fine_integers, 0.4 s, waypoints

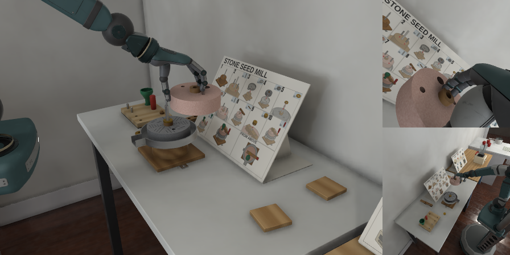R 567 9 266, 22 -1 -98, 98 0 22, 78, tips 15 0 125, 25 93 127, 5 93 126. Base. Camera 365 -887 579, 21 88 -42, 97 -25 -5
56711,949,26573,21083,20972,2243,7840,1487,-36,12476,2478,9316,12653,518,9292,12605,0,0,0

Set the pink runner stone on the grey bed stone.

51192,12847,25711,18409,23569,2704,6343,1730,4010,12013,2024,7339,12662,788,7701,12407,-2,0,-2
